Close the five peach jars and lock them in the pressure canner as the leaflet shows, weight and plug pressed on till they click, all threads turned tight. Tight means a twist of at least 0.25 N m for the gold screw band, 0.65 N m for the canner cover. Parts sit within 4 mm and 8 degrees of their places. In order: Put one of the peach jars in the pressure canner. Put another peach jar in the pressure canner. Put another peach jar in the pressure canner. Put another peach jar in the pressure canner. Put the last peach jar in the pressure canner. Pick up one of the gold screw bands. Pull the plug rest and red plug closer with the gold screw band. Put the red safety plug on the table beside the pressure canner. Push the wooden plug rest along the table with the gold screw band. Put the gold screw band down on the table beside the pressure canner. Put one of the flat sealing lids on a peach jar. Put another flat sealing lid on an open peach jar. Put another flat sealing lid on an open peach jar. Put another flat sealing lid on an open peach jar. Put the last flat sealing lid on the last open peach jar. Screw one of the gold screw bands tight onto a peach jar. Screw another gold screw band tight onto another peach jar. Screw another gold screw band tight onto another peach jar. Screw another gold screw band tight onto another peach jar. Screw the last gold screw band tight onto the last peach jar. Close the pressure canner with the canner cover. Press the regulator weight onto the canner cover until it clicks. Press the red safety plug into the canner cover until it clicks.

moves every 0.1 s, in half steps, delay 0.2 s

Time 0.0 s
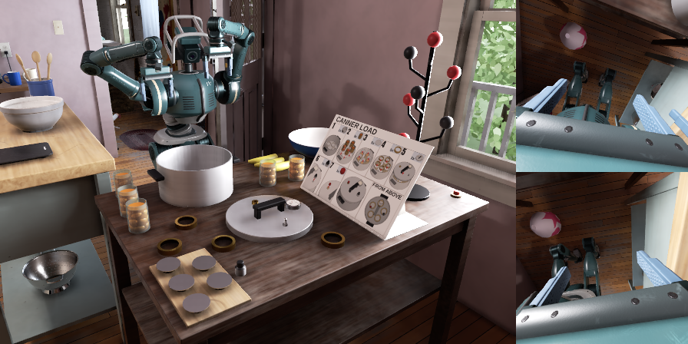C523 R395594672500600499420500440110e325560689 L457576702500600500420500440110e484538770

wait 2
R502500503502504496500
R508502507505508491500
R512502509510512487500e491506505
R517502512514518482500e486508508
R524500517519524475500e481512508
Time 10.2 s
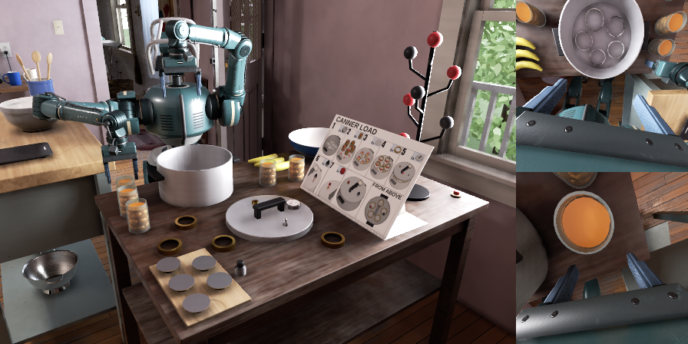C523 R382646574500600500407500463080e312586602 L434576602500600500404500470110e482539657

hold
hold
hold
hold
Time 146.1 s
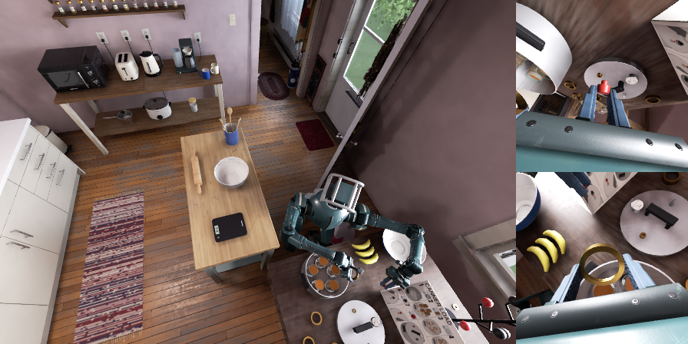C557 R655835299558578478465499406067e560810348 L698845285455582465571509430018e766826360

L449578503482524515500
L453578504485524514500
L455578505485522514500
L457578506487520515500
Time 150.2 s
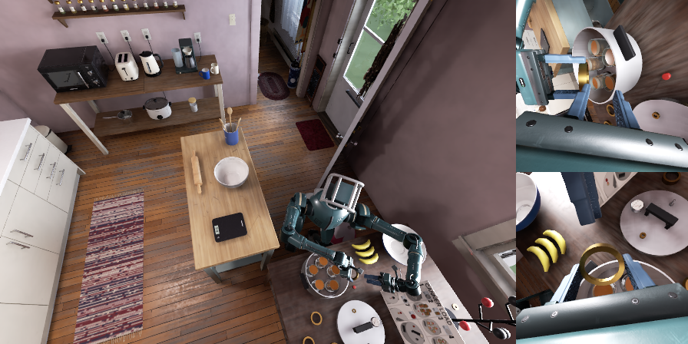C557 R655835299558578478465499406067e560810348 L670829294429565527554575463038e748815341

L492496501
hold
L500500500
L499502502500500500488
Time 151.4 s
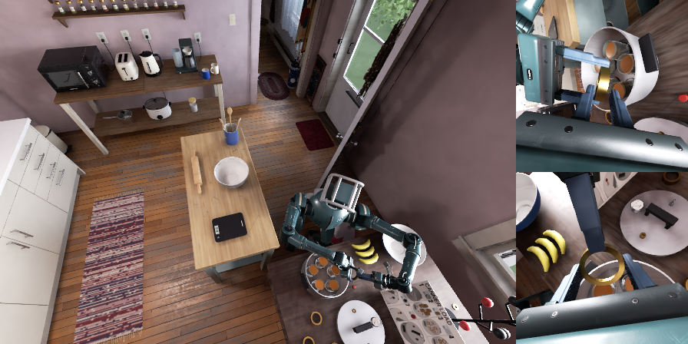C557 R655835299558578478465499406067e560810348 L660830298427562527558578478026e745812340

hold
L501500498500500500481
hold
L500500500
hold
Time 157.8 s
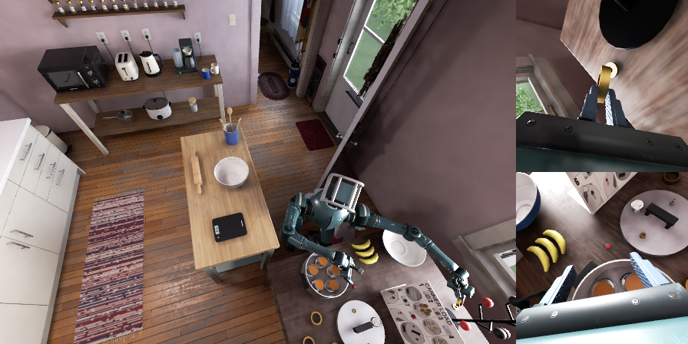C557 R655835299558578478465499406090e560810348 L833871272539576448454565561014e769837361

L483534525489502492500
L482530522487502494500
L489522509489500492500
L497512493489500492500
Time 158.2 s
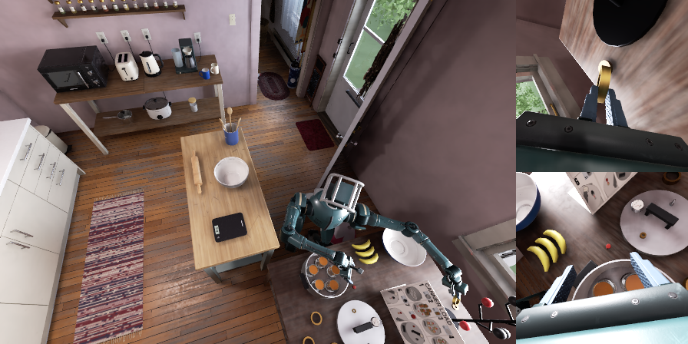C557 R655835299558578478465499406090e560810348 L831875275542572445457570558014e773844372

L505508479490500493500
L510506472490500493500
L510506468491500491500
L510504468491500491500
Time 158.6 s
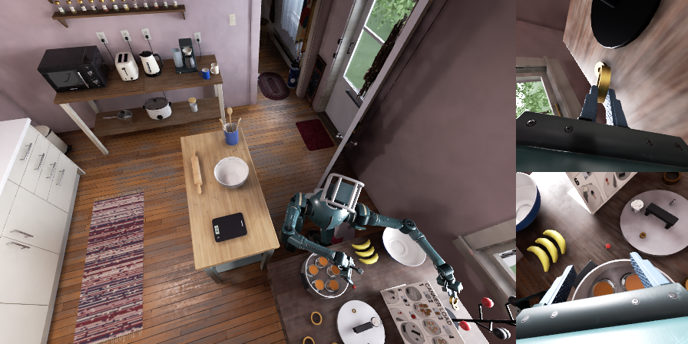C557 R655835299558578478465499406090e560810348 L830879275546564439461576551014e774848377

L510504468492498494500
L510502468493498495500
L510502468493498495500
L510502472493500495500
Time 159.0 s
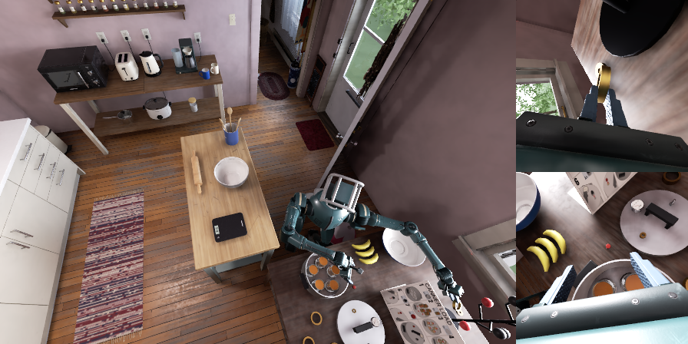C557 R655835299558578478465499406090e560810348 L832880268550558435465582546014e773845371

L507502483
hold
hold
hold
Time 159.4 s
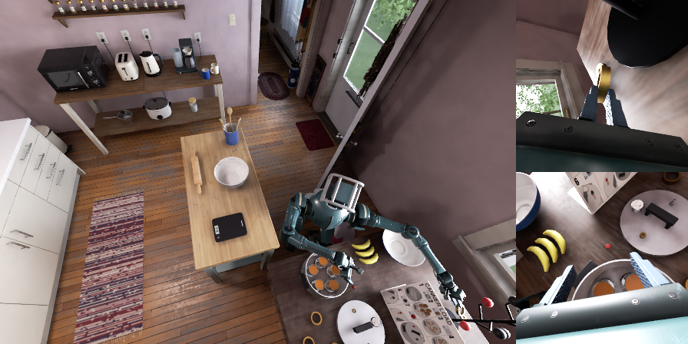C557 R655835299558578478465499406090e560810348 L834880262551554433467584542014e771842365

L508500499498498499500
L517500497
L520502492500498497500
L518502488498498496500
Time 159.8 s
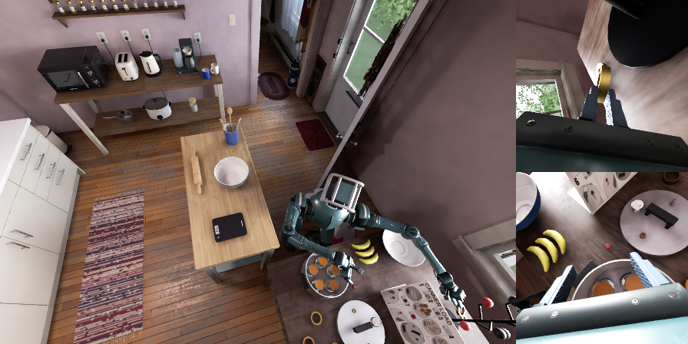C557 R655835299558578478465499406090e560810348 L834880262552553433467585542014e770842364

L513502482495498497500
L507502476493498495500
L505502472495496497500e482512463
L504502473496496495500e482514463
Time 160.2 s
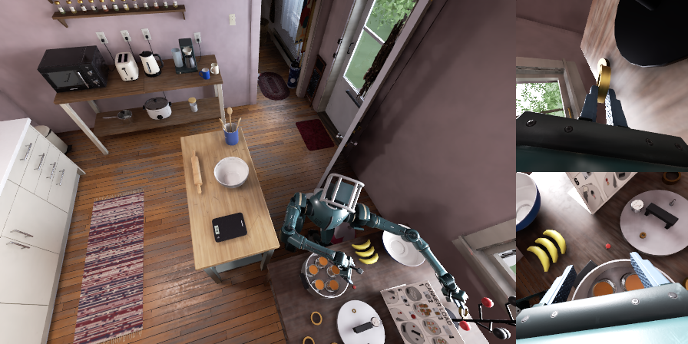C557 R655835299558578478465499406090e560810348 L838881260554551433468586540014e768842359

L503504475496498495500e482514463
L503500475495498497500e479514463
L503500475495498497500
L502500480495498497500
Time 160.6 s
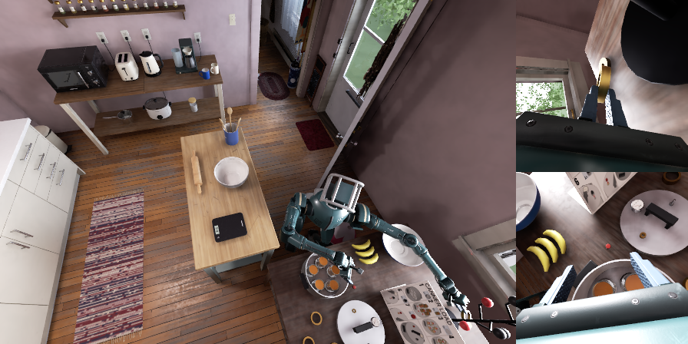C557 R655835299558578478465499406090e560810348 L839881254557547432470588536014e764844351

L495492497500498500500
L487482515505498503500
L483474527507500505500
L482474529505500506500e532482559
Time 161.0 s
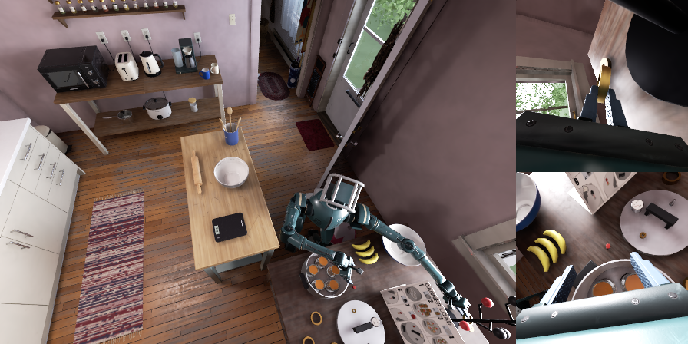C557 R655835299558578478465499406090e560810348 L839881250558545432471590534014e761846346

L482476526505500506500
L484478523505500503500
L489486512503500502500
hold
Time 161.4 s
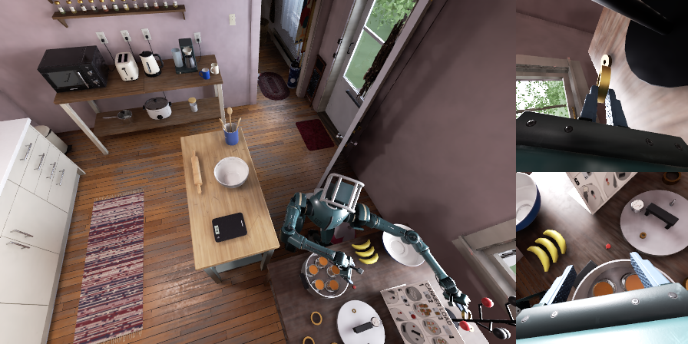C557 R655835299558578478465499406090e560810348 L835875256557550435467587537014e767841357

L500500500
hold
L498498503502504501500
L480486518508518510500
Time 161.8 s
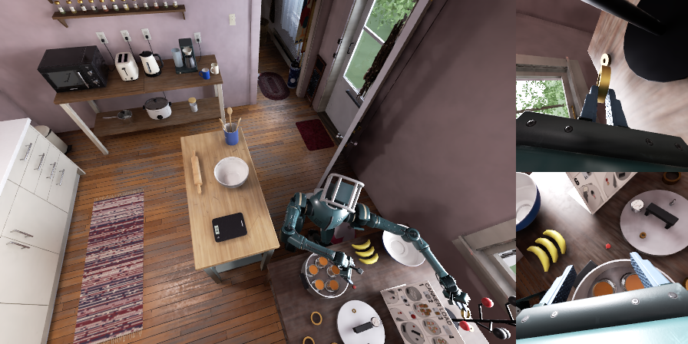C557 R655835299558578478465499406090e560810348 L834874258556551435466586539014e769841360

L457468536515538518500
L436446553526556523500
L419432563534568524500
L410422566542574517500
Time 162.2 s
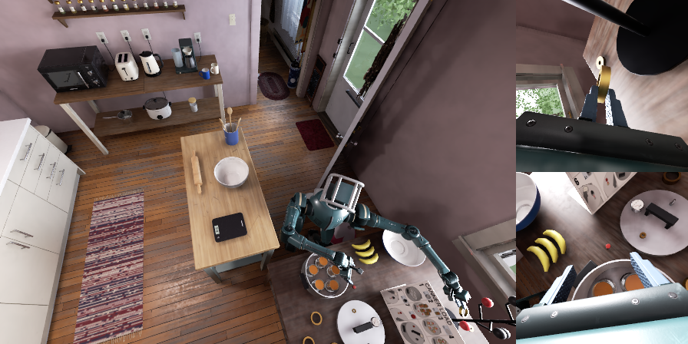C557 R655835299558578478465499406090e560810348 L830870262544558432467581548014e771842366

L412418566546572508500
L416412561548566497500
L419410556548560487500
L424406549546554476500
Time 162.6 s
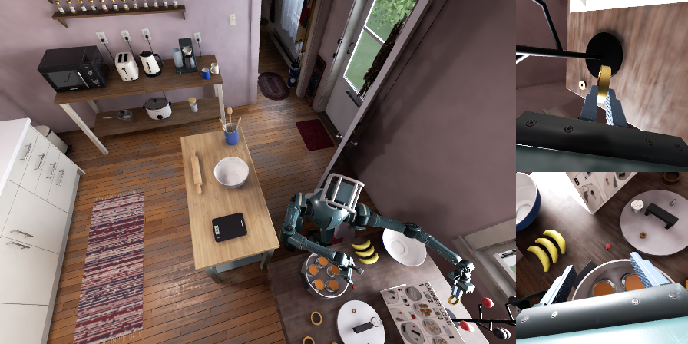C557 R655835299558578478465499406090e560810348 L813855275503580440492560579014e771837366

L425404540542550468500e461420468
L426402529535544461500
L426400521528540456500
L421406511519534455500
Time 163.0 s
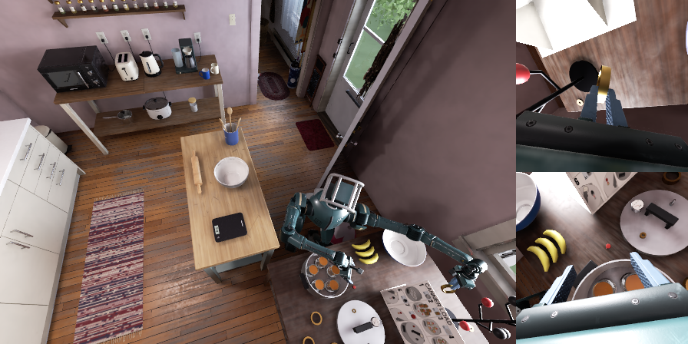C557 R655835299558578478465499406090e560810348 L797836286498595469534530589014e764822358

L417410503509530455500e478452507
L410418493499530460500e481454513
L402426487493530468500
L391442482488534479500
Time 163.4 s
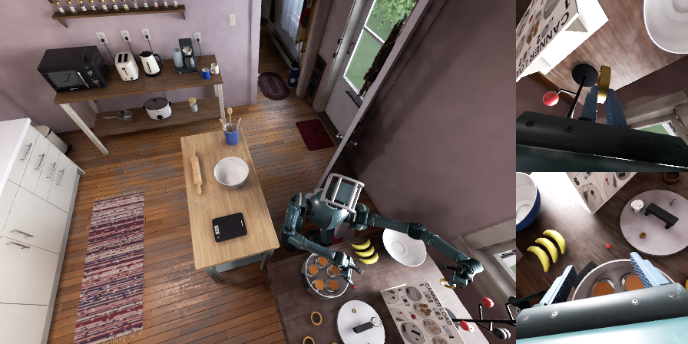C557 R655835299558578478465499406090e560810348 L780815289524595480561501579014e758810358

L382456480484538488500
L373474482484544501500
L366488482486548512500
L361504485490554525500e501504496
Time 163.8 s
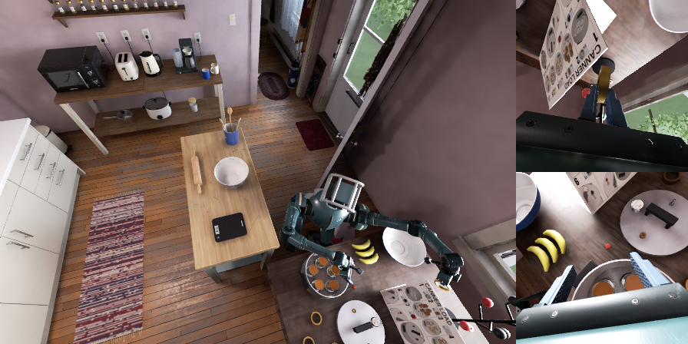C557 R655835299558578478465499406090e560810348 L757802286534587465578495562014e755804359

L359516492496558534500e503510492
L359526499504560539500e503518485
L360534504511560544500
L373536511515556545500
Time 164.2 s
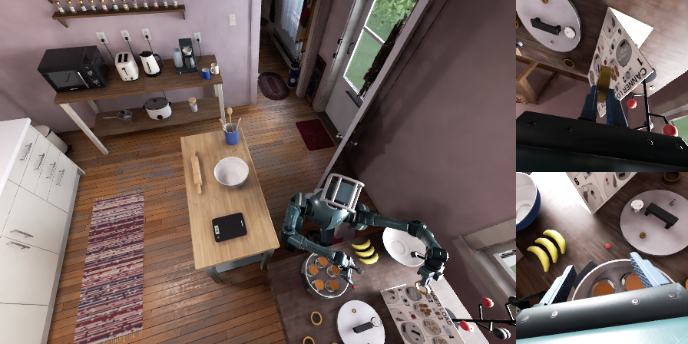C557 R655835299558578478465499406090e560810348 L728802284505587450595510528014e754805358

L388536514519552543500
L399536515523546541500
L405536517527542538500
L410538520528540537500e486524464
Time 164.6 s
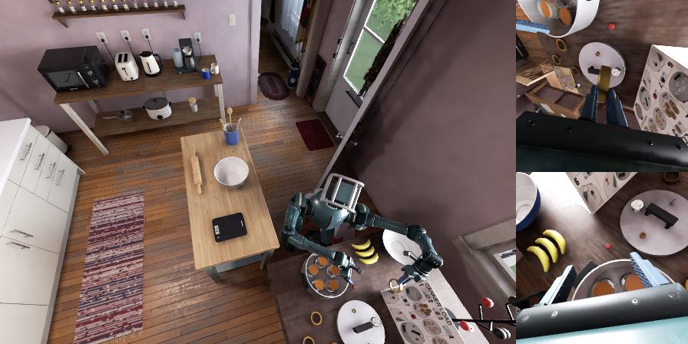C557 R655835299558578478465499406090e560810348 L701809286462586466592537491014e754810352

L413538522531540536500e482522463
L415538523535538534500
L421536522535534530500
L435532520525522520500
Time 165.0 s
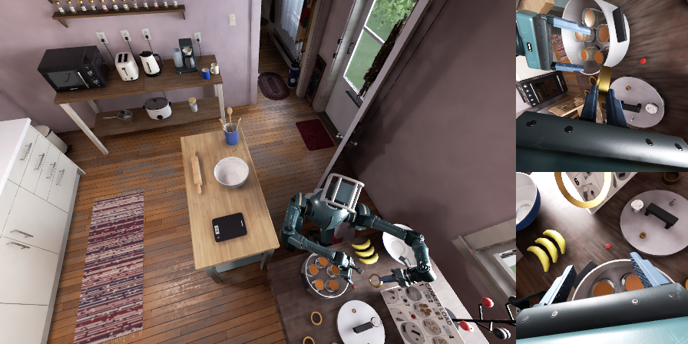C557 R655835299558578478465499406090e560810348 L681817290435576500574563476014e751815344

L451528517515512510500
L462526515507506505500
L468528511
L469530510
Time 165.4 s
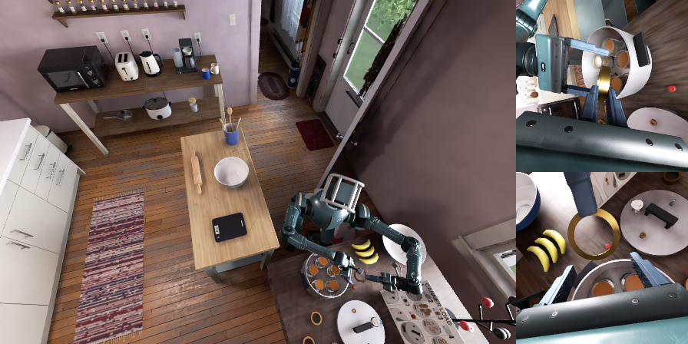C557 R655835299558578478465499406090e560810348 L667824295427563526559578477014e747820337

L471526509
L483516507
hold
hold
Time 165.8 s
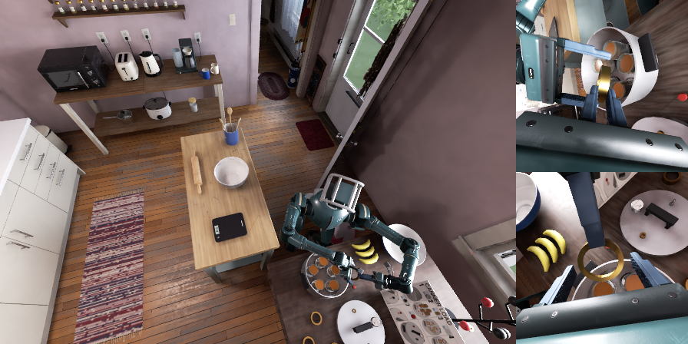C557 R655835299558578478465499406090e560810348 L660830297427562527558578477014e746822336

hold
R500500500500500500467
hold
hold
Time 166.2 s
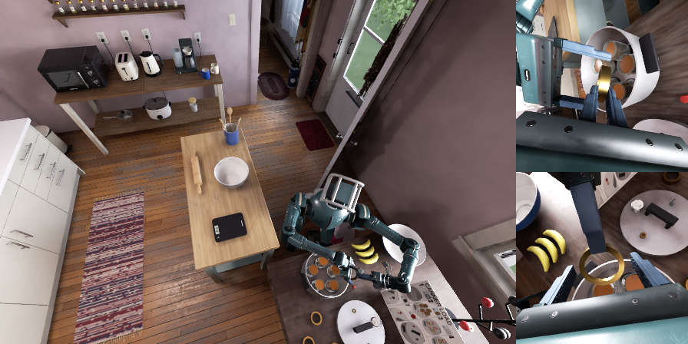C557 R655835299558578478465499406090e560810348 L660831298427562527558578478014e746822336

hold
hold
hold
hold
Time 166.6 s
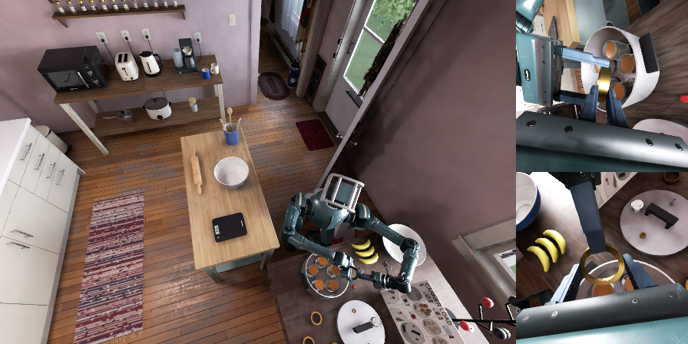C557 R655835299558578478465499406067e560810348 L660831298427562527558578477014e746822336

hold
L500500500500500500524
hold
hold
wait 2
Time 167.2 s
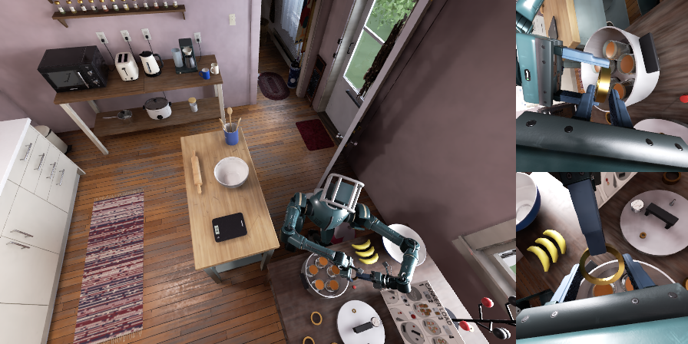C557 R655835299558578478465499406067e560810348 L660831298426562527558578477029e746822336

hold
L510490497
L530474489
R483502496500496503500 L537470492491508499500
R452508488503488510500 L532482503476526496500
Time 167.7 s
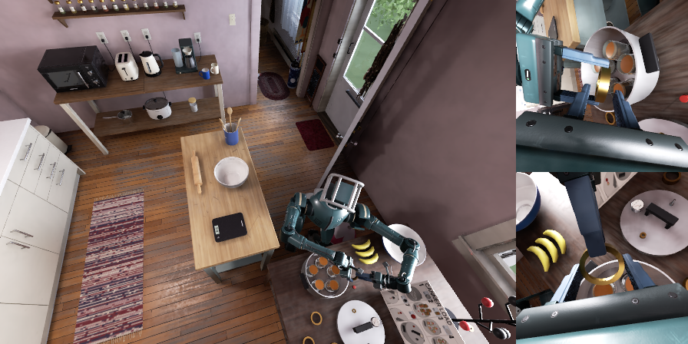C557 R655835299558578478465499406067e560810348 L660830297426562527558578478038e746822336

R417516479506480519500 L518498515461542492500e491484499
R390522472507474525500 L506510526449554493500e493486500
R377524470505472528500 L501518533443560494540e497492500
R371524468504470529500 L501520530446562494540
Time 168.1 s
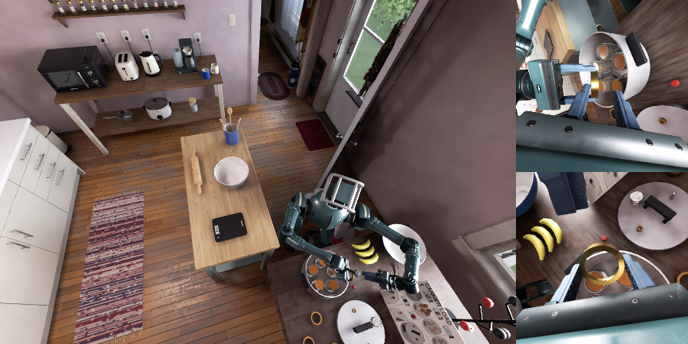C557 R646837297554583484473499404067e557812348 L667826298433568528554571456038e745820336

R369522467504470529500e493508500 L503516527450562494540
R370524465503470531500e500502500 L503516524453560494540
R370524465500470532500e503498500 L504514522455560495538
R372522464498468530500e504502498 L506512519457562495500
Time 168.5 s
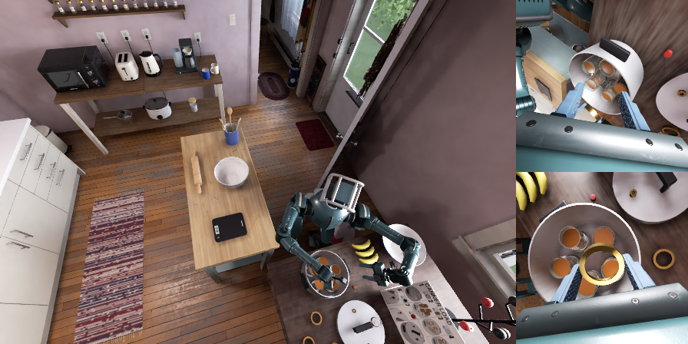C557 R619842290538592497494499400067e554815348 L667830304448582525527543414062e745819336

R370528462497470529500e500506497 L507512517459562493500
R374538463495470528500e494510498 L506512516458564490500
R387558467493474527500 L508510516458568490500
R406582470492478521500 L508508513458570487500
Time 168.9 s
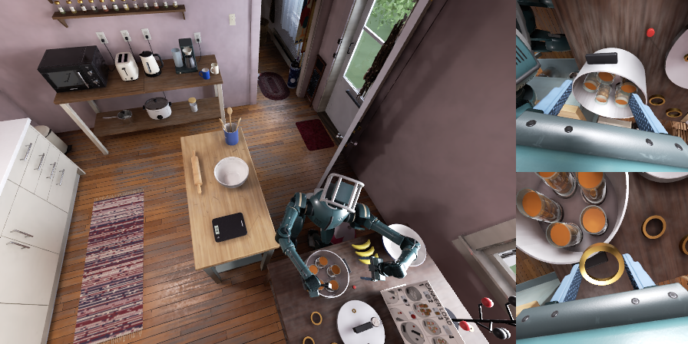C557 R591847283518598503517500401067e554816347 L669832308462591517485512402098e744818336

R435606478494484515500 L510506510459574486500
R464618489496492509500e467548501 L510504510458578483500e496492502
R486610495e474542502 L511502508459580478500e498490503
R498588499e484536498 L511498505460580477500e500480510
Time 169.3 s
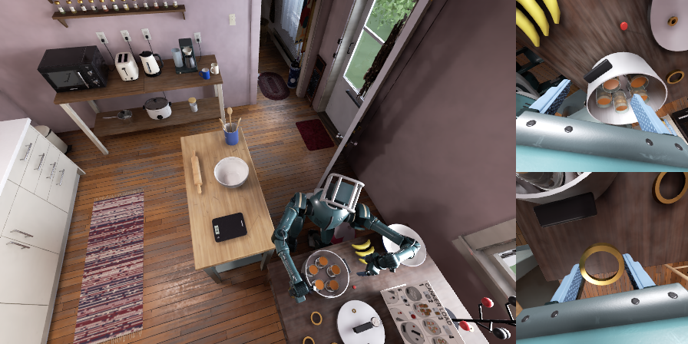C557 R571864277502600501533500406067e548823347 L670834311475597503438487423100e744818336

R500564500500500500500e491528499 L509496504462578474500e503474517
R500550500e494522498 L510496502464576472500e504470522
R500540500 L509494501468568473500e506480516
R500530500 L507492500473552479500
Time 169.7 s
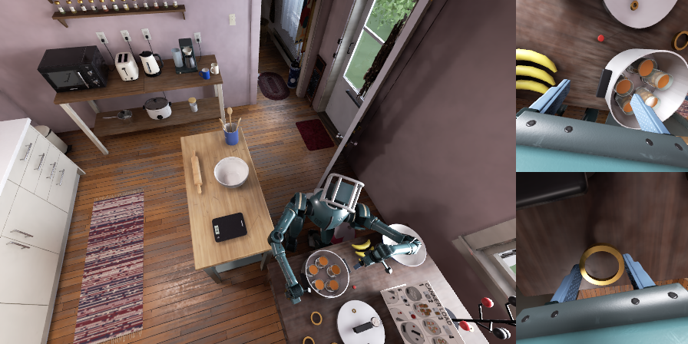C557 R570884276500600500534500406067e545831347 L673834312489598484404485475100e744814338

R500520500 L503496500482534487500
R500508500 L500498500491516496500
hold
hold
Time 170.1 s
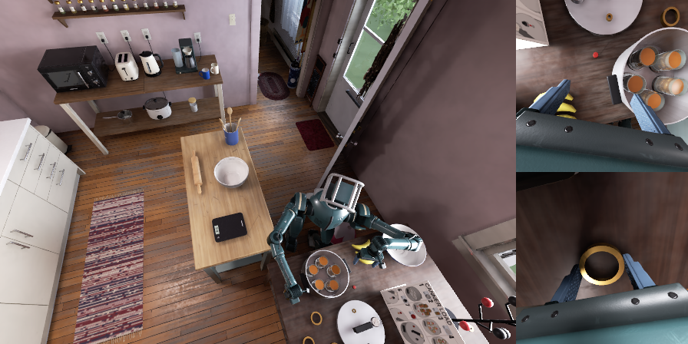C557 R569890277500600500534500406067e544834347 L674833312494594467401500516100e745812340

hold
hold
R500506500502500501517
hold
hold
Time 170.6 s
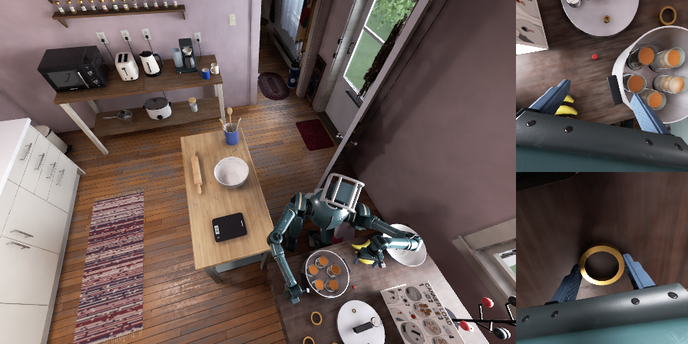C557 R569890277500600499534499406067e544834347 L674833312494594466402500518100e745812340

hold
hold
hold
R500482500
R500452500
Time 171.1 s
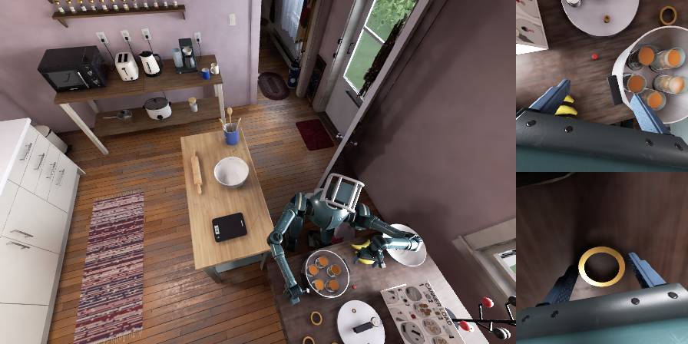C557 R569891277500600500534500406084e544834347 L674833312494594466402500517100e745812340

R502418504500504497516
R506396512500510497500e505448511
R514388529501524496500
R525392552502542494500
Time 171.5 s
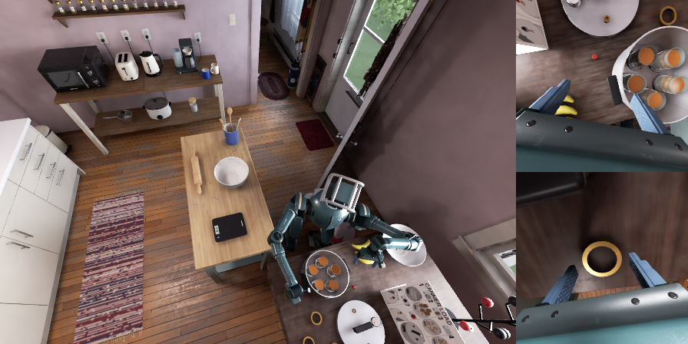C557 R570881277500600500533500406089e544830348 L674833312494594466402500517100e745812340

R531402571503558492500
R534410580502566490500
R536418584499574487500e460456557
R534422587498582486500e460456564
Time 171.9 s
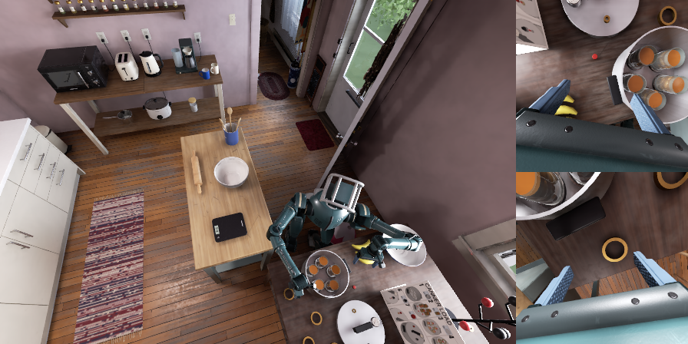C557 R574859287505600500505499400100e541819354 L674833312494594466402500517100e745812340

R528430586496588488500e460462567
R521442581494592488500e462470568
R513456575491594489500e465474571 L500500500
R505468569488594489500e471478570
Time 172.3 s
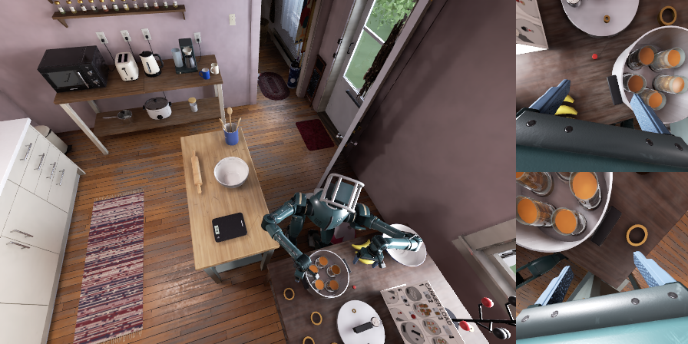C557 R581842305512599492449499414100e532811367 L674833312494594466402500517100e745812340

R497476564487594491500e476478566
R490484559486594495500e483478559
R489490551487584498500e491480547
R488496541488568499500e499482536
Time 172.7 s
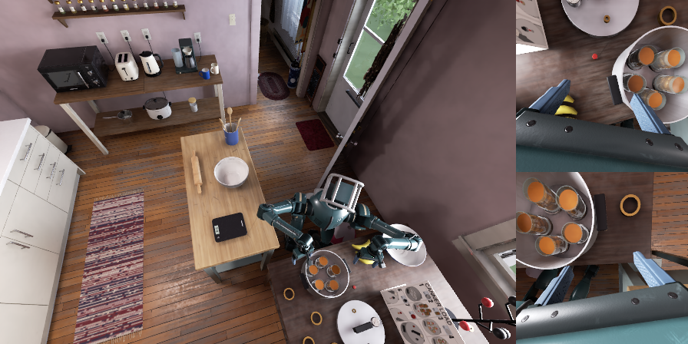C557 R583834320508597475406499466100e526805382 L674833312494594466402500517100e745812340

R492498526493546500500
R495500511
hold
R500500500501500498500
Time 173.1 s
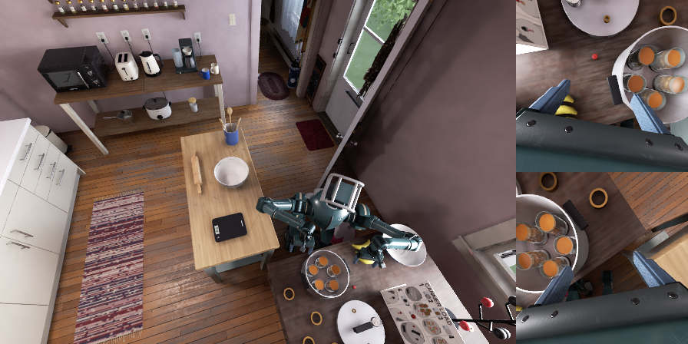C557 R581833329494594466401500515100e525802390 L674833312494594466402500517100e745812340

hold
hold
R498498499 L500498500
R498490499e500488500 L500490500e499486502
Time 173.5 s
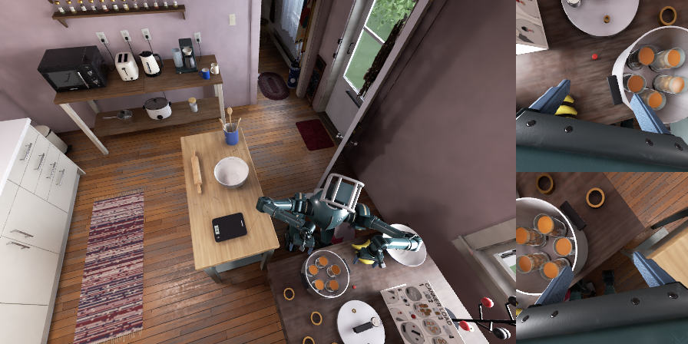C557 R581833329494594466402500517100e525802390 L674833312494594466402500517100e745812340

R500478500e500476500 L500478500e499474502
R502466501e501464498 L500466500e500464500
R500458500e501458498 L500458500e498458499
R500450500e503452500 L500450500e497452500
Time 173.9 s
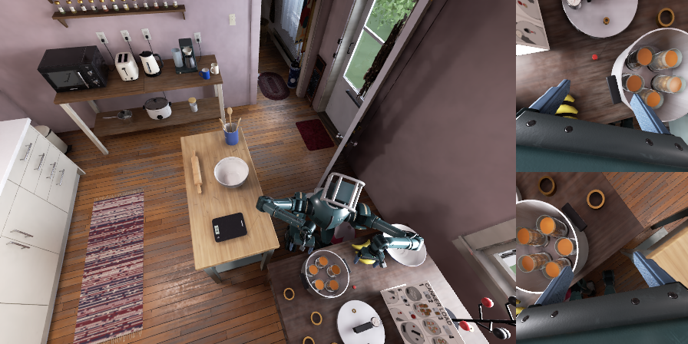C557 R580829329494594466402500517100e525799390 L674830312494594466402500517100e745810340

R500446500e503452500 L500446500e496452499
R500450500e503454500 L500450500e497454500
R500456500e501456498 L500456500e498456499
R500458500e501456498 L500458500e500456500
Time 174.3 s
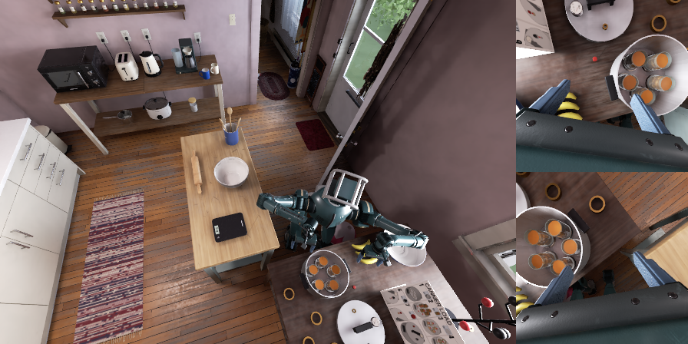C557 R580818329494594466402500517100e525790390 L674819312494594466402500517100e745800340

R500458500e501456498 L500458500e500456500
R500458500e501456498 L500456500e500456500
R500456500e500456500 L500456500e498456499
R500456500e500456500 L500456500e498456499
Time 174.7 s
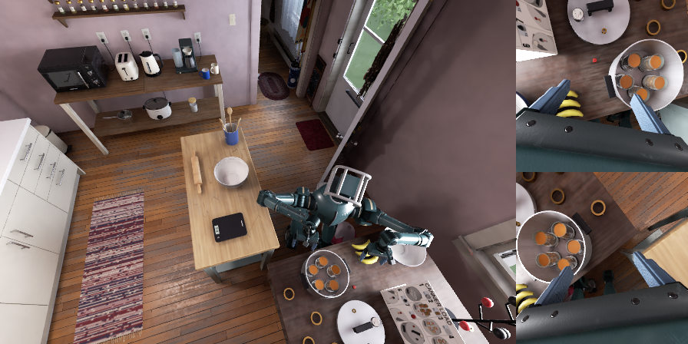C557 R580809329494594466401500517100e526780390 L674809312494594466402500517100e745791340

R500456500e500456500 L500458500e500456500
R500456500e501456498 L500456500e500456500
R500456500e501456498 L500456500e500456500
R500456500e500456500 L500456500e500456500
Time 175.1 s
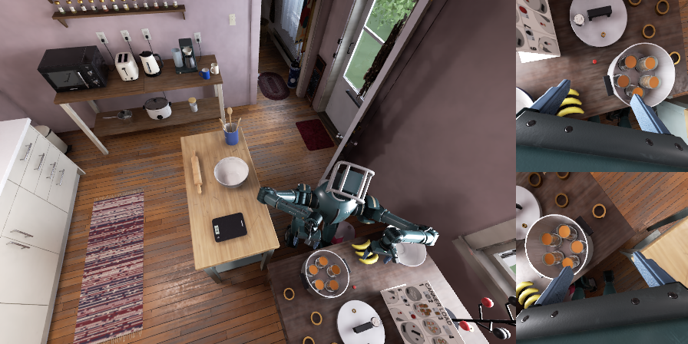C557 R580799329494594466401500517100e525771390 L674800312494594466402500517100e745781340

R500456500e502454501 L500456500e500456500
R500458500e500456500 L500458500e500456500
R500460500e500458500 L500460500e500456500
R500468500e498460499 L500468500e503460500
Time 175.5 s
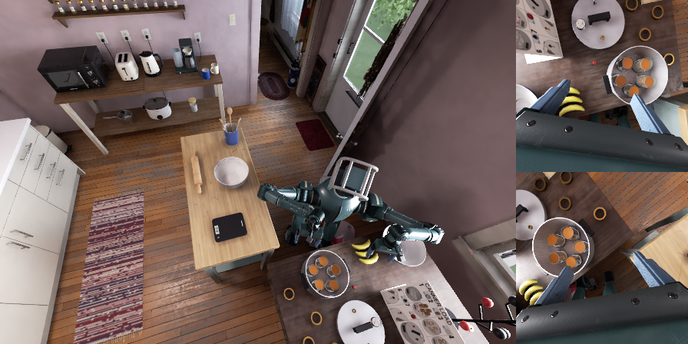C557 R580790329494594466402500517100e526761390 L674790312494594466402500517100e745772340

R500478500e498470499 L500478500e503472500
hold
hold
L501498498
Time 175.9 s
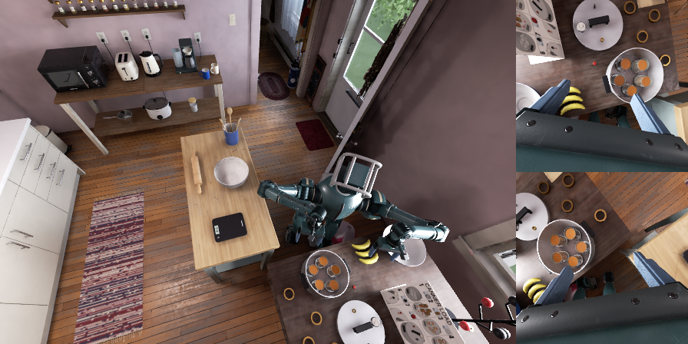C557 R581784329494594466401500517100e525753390 L674784312494594466402500517100e745764340

hold
hold
R500498500
B500499498
B499498493
